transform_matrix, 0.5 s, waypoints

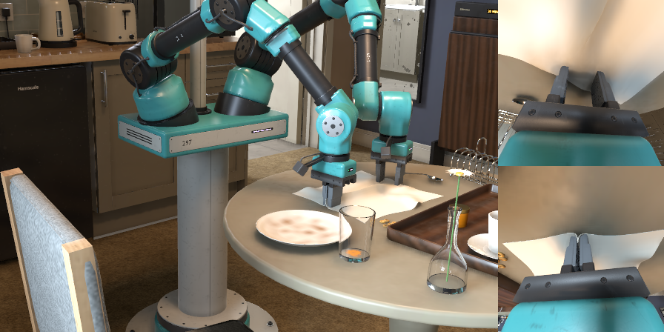R 725 -128 13, 0 0 -100, -99 -11 0, 3. L 682 125 13, 0 0 -100, -93 -36 0, 40. Camera 1823 -1256 554, -75 60 -28, 62 79 2
right matrix: 0.110 -0.994 0.004 0.725 -0.994 -0.110 0.001 -0.128 -0.001 -0.004 -1.000 0.013; gripper: 0.003
left matrix: 0.356 -0.934 0.003 0.682 -0.934 -0.356 -0.001 0.125 0.002 -0.002 -1.000 0.013; gripper: 0.040

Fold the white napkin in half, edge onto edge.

right matrix: 0.114 -0.993 0.008 0.724 -0.994 -0.114 0.006 -0.129 -0.005 -0.009 -1.000 0.010; gripper: 0.005
left matrix: 0.349 -0.937 -0.002 0.682 -0.937 -0.349 0.006 0.125 -0.006 0.000 -1.000 0.009; gripper: 0.074
